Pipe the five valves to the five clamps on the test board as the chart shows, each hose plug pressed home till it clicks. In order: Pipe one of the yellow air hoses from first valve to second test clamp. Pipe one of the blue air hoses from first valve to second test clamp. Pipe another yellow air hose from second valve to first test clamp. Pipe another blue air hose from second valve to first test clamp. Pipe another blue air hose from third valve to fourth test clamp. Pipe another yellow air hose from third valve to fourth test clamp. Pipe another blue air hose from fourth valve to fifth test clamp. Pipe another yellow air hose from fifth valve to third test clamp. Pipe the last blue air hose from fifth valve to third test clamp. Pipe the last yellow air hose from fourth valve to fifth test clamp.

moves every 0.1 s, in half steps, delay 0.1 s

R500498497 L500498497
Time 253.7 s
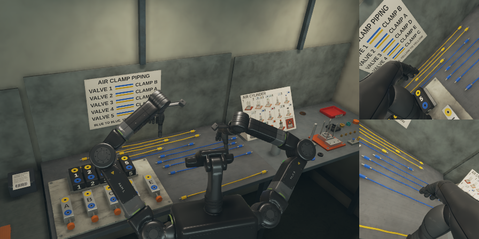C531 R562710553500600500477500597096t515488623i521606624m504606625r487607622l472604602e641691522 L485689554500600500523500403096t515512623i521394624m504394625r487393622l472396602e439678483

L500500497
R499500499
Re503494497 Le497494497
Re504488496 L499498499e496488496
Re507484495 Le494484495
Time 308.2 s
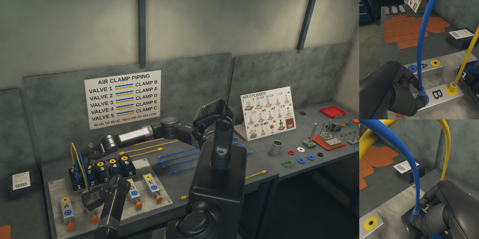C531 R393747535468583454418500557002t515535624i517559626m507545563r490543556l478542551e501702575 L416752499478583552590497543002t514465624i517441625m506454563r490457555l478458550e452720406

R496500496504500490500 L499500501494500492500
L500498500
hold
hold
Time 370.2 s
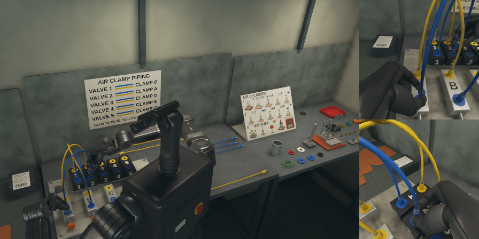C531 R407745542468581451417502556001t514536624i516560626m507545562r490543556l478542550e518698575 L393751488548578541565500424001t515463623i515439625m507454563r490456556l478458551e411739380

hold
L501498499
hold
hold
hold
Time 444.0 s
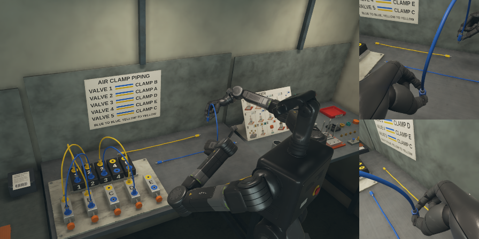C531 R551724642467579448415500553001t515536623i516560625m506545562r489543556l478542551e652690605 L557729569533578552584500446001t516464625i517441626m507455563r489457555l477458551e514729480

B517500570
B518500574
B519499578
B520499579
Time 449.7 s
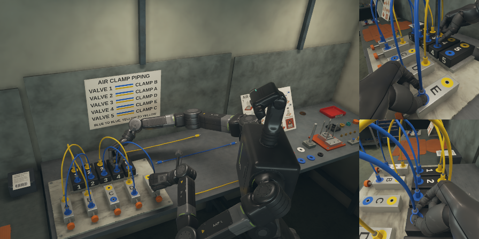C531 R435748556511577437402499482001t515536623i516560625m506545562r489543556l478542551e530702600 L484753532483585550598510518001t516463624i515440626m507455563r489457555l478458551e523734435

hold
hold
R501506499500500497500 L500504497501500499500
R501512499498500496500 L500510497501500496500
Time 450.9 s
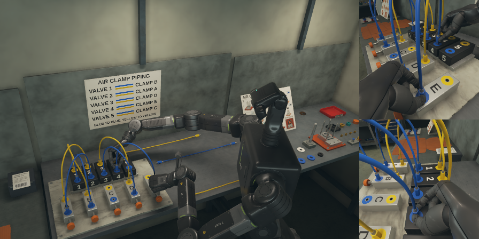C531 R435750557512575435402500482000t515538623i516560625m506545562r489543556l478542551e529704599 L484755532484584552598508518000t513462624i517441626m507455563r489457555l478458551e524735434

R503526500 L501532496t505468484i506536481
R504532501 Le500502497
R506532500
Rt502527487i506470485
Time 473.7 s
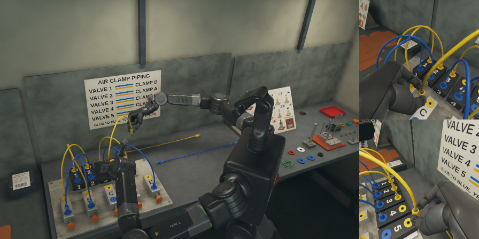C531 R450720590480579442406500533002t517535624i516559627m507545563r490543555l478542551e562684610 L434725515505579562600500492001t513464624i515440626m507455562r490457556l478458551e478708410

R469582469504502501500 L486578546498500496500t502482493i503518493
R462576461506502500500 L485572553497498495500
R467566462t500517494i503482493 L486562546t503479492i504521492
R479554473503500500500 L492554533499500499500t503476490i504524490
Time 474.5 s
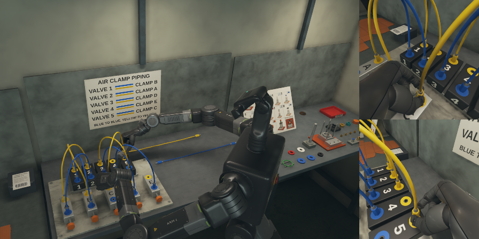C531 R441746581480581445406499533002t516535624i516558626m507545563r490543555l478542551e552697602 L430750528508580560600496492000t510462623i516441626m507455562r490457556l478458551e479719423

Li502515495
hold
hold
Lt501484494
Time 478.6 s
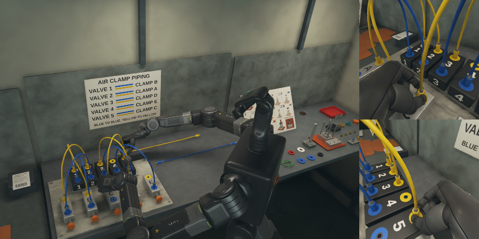C531 R441750581479582446406498533000t516536623i516559626m507545563r490543555l478542551e551699601 L430755528498582557599509491000t515462624i516441626m507455562r490457556l478458551e481723423

R506520500 L503532497
R506526500t502531485 L503532497
R504534501
R504534501
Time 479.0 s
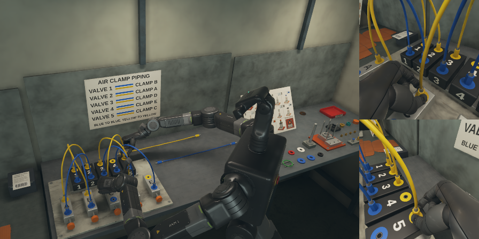C531 R441751581478581446406497534000t516537623i516559626m507545563r490543555l478542551e551699601 L430756528497582557599509492000t516462624i516440626m507455562r490457556l478458551e481724423

Rt502529486i506465481
hold
hold
R503516500t501517494i503480492 L501516499t501482493i503520492
R503510500t500502500i500498500 L501510499t500498500i500502500
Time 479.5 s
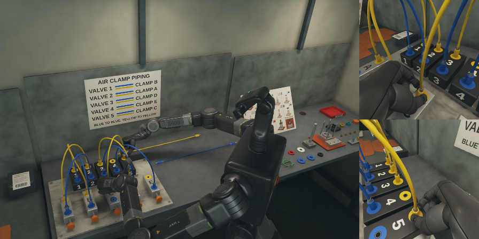C531 R441752581478581446406497534000t517536623i517558626m507545563r490543555l478542551e551701601 L430756528497582558599509492000t516462624i516440626m507455562r490457556l478458551e482724423

R503502500t499499500i499501500 L501504499t500501500i500499500
R503496497t499499500i498502500 L501500499t500501500i500499500
Rt499499499i499501499 L503494500t500502499i500499499
R504494501t499498499i499502499 L503492497499500499500t500502499i500498499
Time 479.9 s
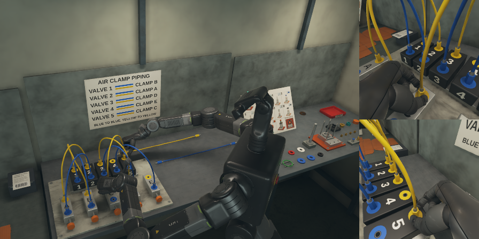C531 R441752581479582446406498533004t517534624i517560626m507545563r490543555l478542551e552700601 L430757528498583556599508492003t517464624i516438626m507455562r490457556l478458551e481723423

R509490516t499493500i499507499m500500502r500499502l500499501 L500488482500500492500t499508499i499493499m500500502r500501502l500501501
R519480533500500497500i499507499m500498506r500498506l501498505 L501478463501500487500t499507501m500502507r500500504l501502505
R530456538t499496501i499504500m500499504r500499504l500499504 L510452453501500490500i499497500m499501509r500501505l500501504
R539428535499500499500m500499507r501497504l501498504e536460535 L521426452500500494500i499501500m499501507r500501503l500501503e493458454
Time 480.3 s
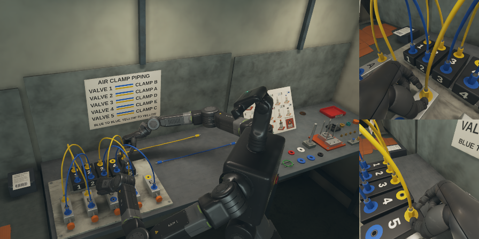C531 R443750585480582446406499533012t516528624i516566625m507544565r490542558l478541552e553699603 L430755524502583556600503492011t516470623i515433625m507456565r490458558l478460552e481721420

R543412533t499500500r501498504l501498503e540450536 L526412453i500502500m500500502r500503504l500500502e493452454
R543408530t499500500i500499500m500500505l501499503 L527410457m500500502r500502504
R534404522r500500502 L521404468m500500502l501500502
R522400514m499500502r499500502l500500502 L514398478r500500502
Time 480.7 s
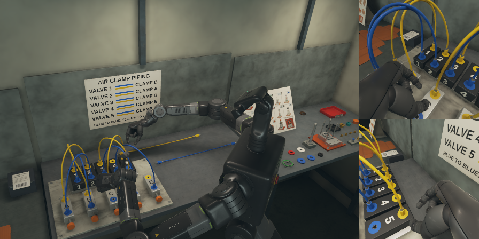C531 R451734592480582446406500534013t515527624i515567626m507543572r491539563l479538557e562690610 L434738514504583556600500492012t515472625i515433625m506457571r490460563l478460556e480713410

R512406508 L508396488m500499502l500500502
R504414501l500500501e500458500 L504396496l500500502
R503416500501500499500r500501501 L500394500r500500501
R507414501504500498500 L500400503494502500500e477448525
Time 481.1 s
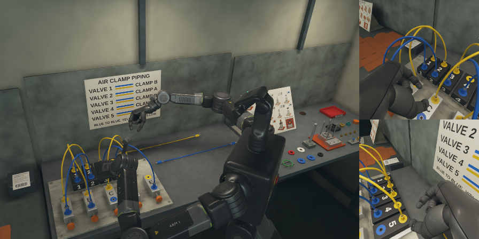C531 R454715594480582446406500534013t515527624i515567626m506543574r490539565l479538559e565681612 L436717511504583556600500492013t515472625i515433625m506457573r490460565l478460558e477704410

R517418505514504496500 L496412504485506502500
R527426508525506490500 L492424509473510503500
R533436511530506487500 L489434512468512503500
R532442510532506488500 L489442512468514503500
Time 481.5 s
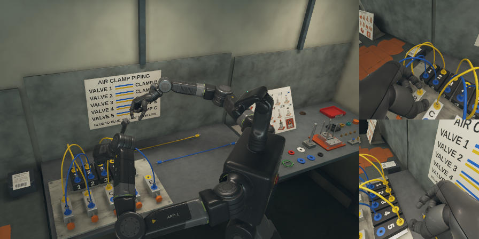C531 R457699595482587454407500536013t515527624i515567626m506543574r490540566l479539559e566671611 L435699512505588547599500488013t515472625i515433625m506456574r490460566l478460559e472693417

R525454509526506491500 L492456509472512504500
R519466506518504492500 L495466506480508504500
R513482501510502495500 L499482501
hold
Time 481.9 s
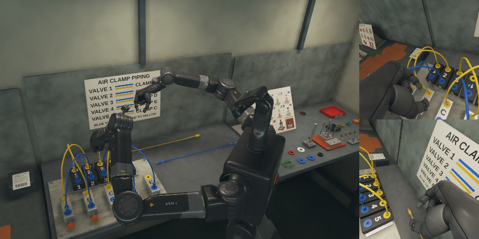C531 R462690598488595472408500540013t515527624i515567626m506543574r490540566l479539559e567662610 L433690514506596528598500480013t515472625i515433625m506456574r490460566l478460559e470683427

L501498499499500501500
L501498499
hold
hold
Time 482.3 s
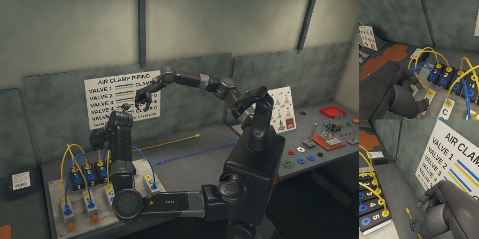C531 R463689598488596473408500540013t515527624i515567626m506543574r490540566l479539559e568661610 L433689514505596527598500480013t515472625i515433625m506456574r490460566l478460559e469682428

hold
R501500499
Re500492497
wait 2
R503496497
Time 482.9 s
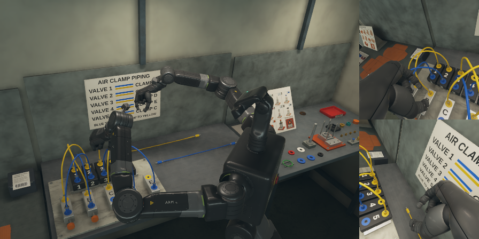C531 R462689598488596473408500540013t515527624i515567626m506543574r490540566l479539559e568660610 L433689514505596527598500480013t515472625i515433625m506456574r490460566l478460559e469683428

hold
B499498496
B494493485
B488486470
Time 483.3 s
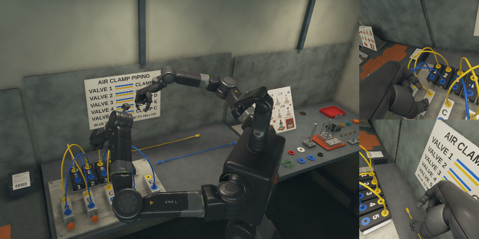C531 R464689599488596473409500541013t515527624i515567626m506543574r490540566l479539559e569660610 L433690515506596527598500479013t515472625i515433625m506456574r490460566l478460559e469683429

R512496505500500500500 B482480455
R515496508 B477474443
B473470435
B471469431
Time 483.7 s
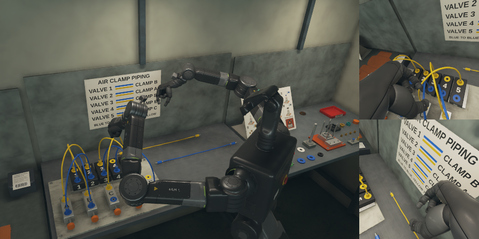C531 R494689619485596476416500554013t515527624i515567626m506543574r490540566l479539559e595660614 L451689541510596526594500465013t515472625i515433625m506456574r490460566l478460559e473682447

B472470432
B473471435
B476474442
B481479453
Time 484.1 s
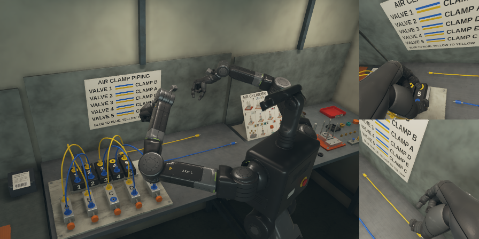C531 R539689639480596479428500570013t515527624i515567626m506543574r490540566l479539559e637660614 L482689571514596523585500447013t515472625i515433625m506456574r490460566l478460559e484683475

B487485467
B494492483
hold
hold
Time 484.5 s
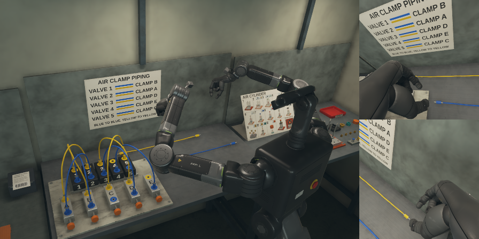C531 R560689645478596481434500575013t515527624i515567626m506543574r490540566l479539559e658660610 L497689582516596522580500440013t515472625i515433625m506456574r490460566l478460559e492683488

hold
hold
hold
hold
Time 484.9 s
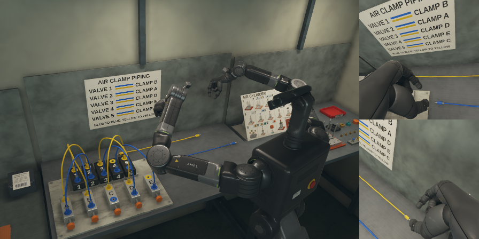C531 R558689645478596481434500575013t515527624i515567626m506543574r490540566l479539559e658660610 L495690581517596522580500440013t515472625i515433625m506456574r490460566l478460559e492683488

hold
hold
hold
hold
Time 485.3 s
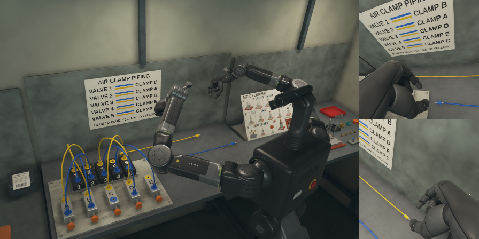C531 R558689645478596481434500575013t515527624i515567626m506543574r490540566l479539559e658660610 L495689581516596522580500440013t515472625i515433625m506456574r490460566l478460559e492683488

R508504497505502494500 L501504501496502504500
R517512496509504487500 L502512504489506512500
R527522497515504481500 L500520508484508518500
R531530498518506473500 L499526513480510522500
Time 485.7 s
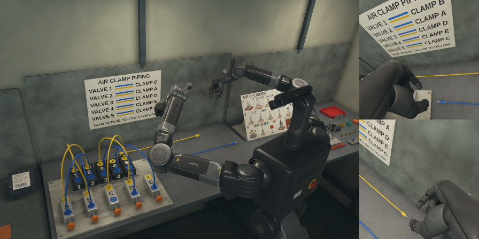C531 R560691645484598485436501576013t515527624i515567626m506543574r490540566l479539559e659659610 L495691582512598517578501438013t515472625i515433625m506456574r490460566l478460559e493682490

R534532498521508471500 L498532514477512525500
R532532497521508471500 L499532513476512527500
R534534495521508471500 L499532513477512525500
R534534495521508471500e487482494 L501532514477512525500
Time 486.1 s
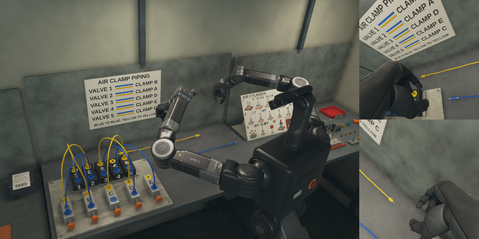C531 R568699645504600500440503580013t515527624i515567626m506543574r490540566l479539559e659657609 L494698585494600500572504431013t515472625i515433625m506456574r490460566l478460559e495681495

R534534498522506469500 L499534513477512525500
R534536498521506468500 L499534513477512525500
R532536497520508469500 L499534513477512525500
R532536497521508471500 L499534513477512525500
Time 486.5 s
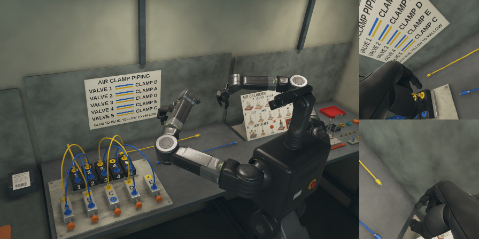C531 R576707645526596514445503583013t515527624i515567626m506543574r490540566l479539559e656654608 L493706587476596485565505424013t515472625i515433625m506456574r490460566l478460559e498681501

R532534497521508471500 L501534511477512525500
R532536497520506472500 L501536511477512525500e517498529
R532540497520506472500 L498542511476512527500
R531548498518506473500 L498550511477512528500
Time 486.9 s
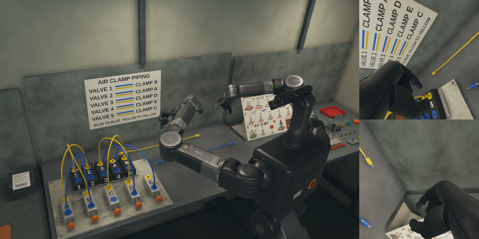C531 R583714646546585525450502587013t515527624i515567626m506543574r490540566l479539559e652654608 L492713590457586472557503418013t515472625i515433625m506456574r490460566l478460559e501681507

R531562498517508472500e462516501 L499568513479512527500
R533578500517508472500e458526502 L498582511480512525500
R530588500514506475500e456540504 L498594509484510524500
R528598498512504478500e459558507 L496600507488510522500
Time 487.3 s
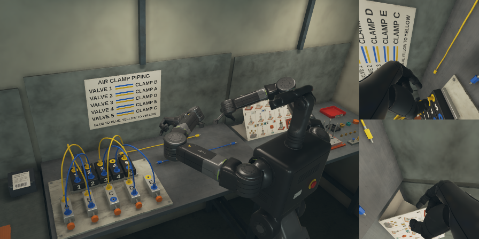C531 R591728646563571532455500589013t515527624i515567626m506543574r490540566l479539559e645658609 L491728592439571464550500414013t515472625i515433625m506456574r490460566l478460559e505685513

R528602498512504481500e469580510 L497602506491510519500
R525598499510504482500 L497598506491508516500
R521582497508504485500 L497582503492506515500
R515558498507502490500 L499558501495504512500
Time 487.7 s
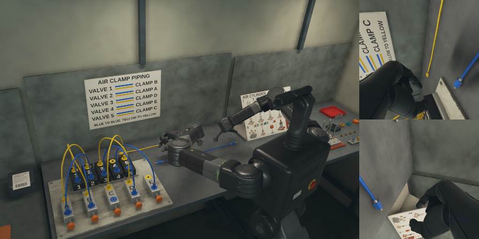C531 R596749646573559534457500591013t515527624i515567626m506543574r490540566l479539559e638672610 L489749594428559463545499411013t515472625i515433625m506456574r490460566l478460559e510696517

R508528497 L500528500
R503508497501500499500 L500510497499502501500
hold
hold
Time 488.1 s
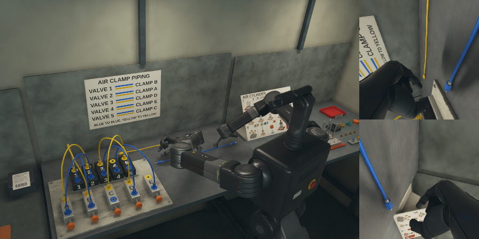C531 R598754646575556535458500591013t515527624i515567626m506543574r490540566l479539559e635678610 L489755595425556464544500410013t515472625i515433625m506456574r490460566l478460559e513701519

hold
R497520497 L500520497503500500500e507506504
R494544495501500501500e487542496 L500542497
R493558493e490558496 L501556499501498501500
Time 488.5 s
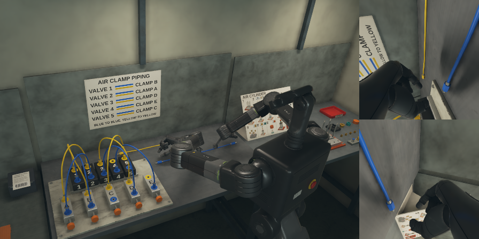C531 R598757646575556535458500591013t515527624i515567626m506543574r490540566l479539559e634679610 L489757594425556464543500410013t515472625i515433625m506456574r490460566l478460559e513701519

R494556495e491554495 L501556499501498501500
R498544496501500501500 L501548499
R501536496 L500538497
R500528497 L501530496
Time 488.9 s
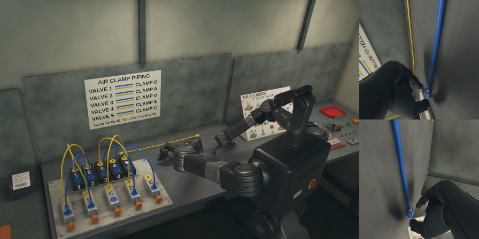C531 R597769646575556535459499591013t515527624i515567626m506543574r490540566l479539559e632690609 L489769595425556464544501410013t515472625i515433625m506456574r490460566l478460559e517707520

R500520497 L500518497
R500510497 L501512499t501501500
hold
Rt502500501
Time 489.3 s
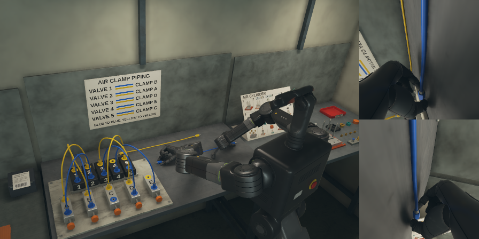C531 R596771646575556536459498591012t513528624i515567625m506543574r490540566l479539559e631693608 L489771595425555464544502410013t513472624i515433625m506456574r490460566l478460559e519710521

Rt503499501i501499500 Lt503501500
Li500501500
R501506499t503505500i501494500 L501508496t502495500i500504500
R501504499t502506500 L501506496t502496500
Ri501494500 L500504497t502495500i501505500
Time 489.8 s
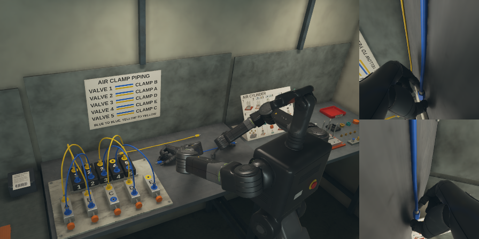C531 R596771646575556536459498591012t513528625i515567626m506543574r490540566l479539559e631693608 L489771595425555464544502410013t513472624i515433625m506456574r490460566l478460559e519710521

R503504497t502506500i501492500 L500502497t502495500i501506500
R503502497t502506500i501492500 Li501506500
Rt501506500i501490499 Lt501496500i501507499
Ri502488499 Lt501496500i501509499
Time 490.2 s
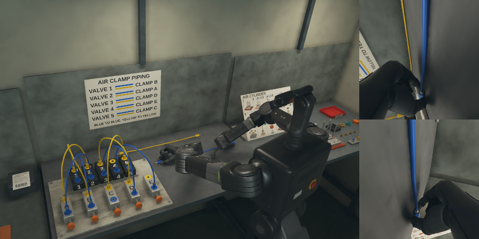C531 R596771646575556536458498591004t514534625i515564627m506543574r490540566l479539559e631693608 L489771595425555464544502410006t514467624i515436626m506456574r490460566l478460559e519710521

R504502496t502512496i503481494m500500499r500500499 Lt501496500i501509499
Rt504524489i506470487m500500497r500500497l501501498 L501502496t501495499i501508498
Rt505534482i508462479 Lt503483493i504520492m500500498r500499498l501500499
R504500496i508464481m501500497r500500497l501501497 Lt504471487i506531485m500500497r500500497l501500497
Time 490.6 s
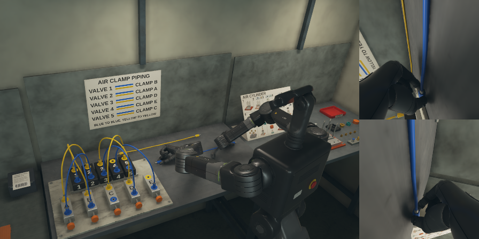C531 R596771646575556536458498591001t514536625i515560627m506543573r490540565l479539559e631693608 L489771595425555464544502410003t514465625i515438627m506456574r490460566l478460559e518710520

Rt505535483m501500497r500500497 Lt505468484i507534482
R503502497i507464481m500500497l500500498 Lm500500497r500500497
Rt504534483m500500497r500500497l500500498 Lm500500497r500500497l500500498
Lm500500497l500500498
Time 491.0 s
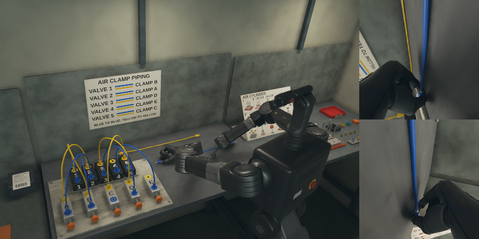C531 R596771646575556536458498591000t515537624i516559626m507544569r490540561l479540556e631692608 L489771595425555464544502410000t515463624i516440626m506456571r490460563l479460556e518710520

Rm500500497r500501497l500501498 Lt504470485m500500497r500500497l500499498
hold
R501500496m500500497r500501498l500501498 L501500496m500500497r500499497l500499498
R501486496497500500500 L501488496
R500470497494500500500 L503470494498500496500m500500497r500499498l500499498
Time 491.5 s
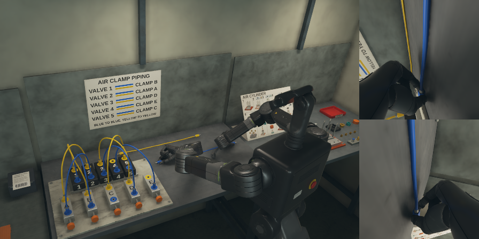C531 R596771646575556536458498591000t515537624i516559626m507544565r490541558l478541553e631693608 L489771595425556464544502410000t515463624i516440626m507456567r490460559l479459554e518710520

R496444499493498507500t504531486i506467484m500501498r500501499l500501498 L502444489502498489500t503472487i506530485m500500497r500499498l500499498
R493428496491498516500t502523490i504475489r500501498 L499426480506496481500t501480492i504522491
R488406495489498525500t501517494i503481493m500501498e550434516 L497408470513494474500t499485495i503518494m500499498
R484396494485498529500r499501499e556432512 L498396463517492469500t500481493i504521492r499499499
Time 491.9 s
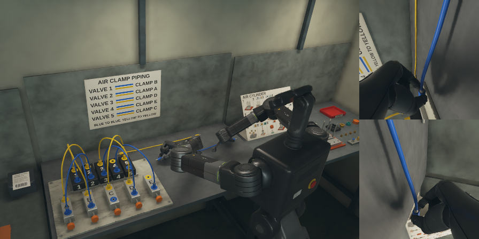C531 R595762646571562534457500590001t515536624i516559627m507545563r490542556l478542551e637686611 L489762593430562464545500411000t516463624i516440625m507456563r490459556l478458551e512704516

R478392491483498533500t501519493i503479492e559434509 L498390460518492468500t500477491i504524490r499498499
R475396489482498535500t502523491i503476490 L499394459519492466500t501473488i504526488e453450442
R474400484482498535500t502521492i503478491r500501500 L499400459519490466500t502471486i503529485e460454440
R472404483482498532500t501518494i500481493 L499404459519490466500t505469484i502532482e465462440
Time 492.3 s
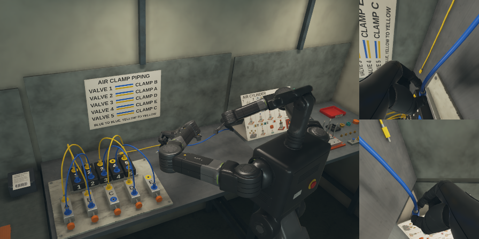C531 R590741644554580527456500590001t515536624i519559627m507545562r490543556l478542550e649672612 L489741585447580470549500413001t514463624i520441626m507455562r490457556l478458551e500693504

R471410479482498532500t503517494 L500410457518492468500t507469485i504532483e470470438
R469412478483498533500t506513496m500500501 L499412456521492468500
R469418475483498533500t506509497i501488495 L500416457521492468500t508468484i506531484m500500501
R467424473482498532500t507513495i503485493 L502422456521492468500
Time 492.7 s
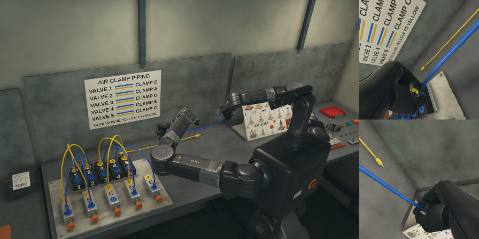C531 R583723640533593517454500589000t510544622i517550624m507545562r490543556l478542550e658665612 L490723577469593480554500416001t513464624i516442625m507455562r490457556l478458551e493687491

R464430471482498532500t505498502i499501501m500499512r500497511l501497509 L503428457520492469500
R461432468482498532500t505498503 L502432459521492471500t504471486i506528486
R463438467482498532500i500500501 L503440460522492469500t503470485i506529485
R464444465482498532500t505503501i500498500 L503444460522492469500t501473488i505527488
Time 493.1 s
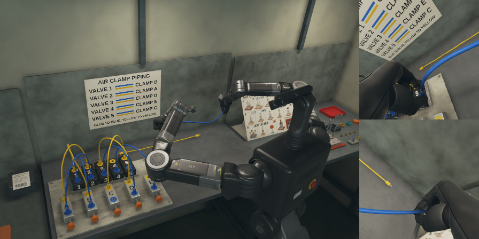C531 R574708633510599505453500588000t510542623i517550625m507543572r490540564l479539557e661663611 L491708569492599494559500419000t517464624i516441625m507455563r490457556l478458551e490684479

R464450462482498532500t503505500i500496499e507494498 L503450460523492472500t500480492i504520492m500500499e494494444
R462454461482498532500t503508498i501494498 L505452461523492472500t499485495i502514495
R459458458482498532500t504519492i503481492m500500497r500500497l500500498 L505458461523494472500i501515494
R459464456482498532500t506530485i506469484 L504464463524494473500
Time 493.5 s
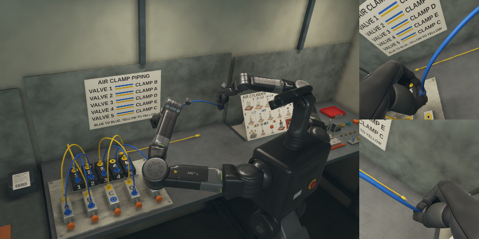C531 R565697626486599492451500587000t513542625i516552626m507544574r490540566l479539559e663662611 L492697562513599511564500423001t516464624i518441626m507455562r490457556l478458551e488683467

R458468454482498532500t506534481i506466480m500500497r500500497l501500497 L504470463524492473500m500500501
R459474456482498532500t506533482m500500497r500500497 L504474463525492472500
R459482453482498532500m500500497r500500497l501501497e497514503 L505482464525494472500
R460486451482498532500m500500497r500500497e497514503 L505486464524494473500
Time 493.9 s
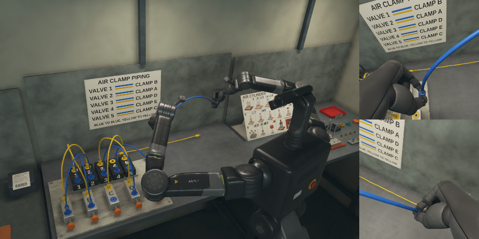C531 R555691616465591480450500587000t510545623i518550625m507544571r490540563l479539556e663664611 L493691555531591528568500426002t515464624i516441625m507455562r490457556l478458551e489686454

R466488457484498526500i506468481m500500497r500500497l500500498 L505490470521494479500
R477492469488498519500m500500497r500501497l500500498 L503492479516494485500
R488496484492500512500m500500497l500501498 L504496490508498491500
Rm500500497r500501498l500501498
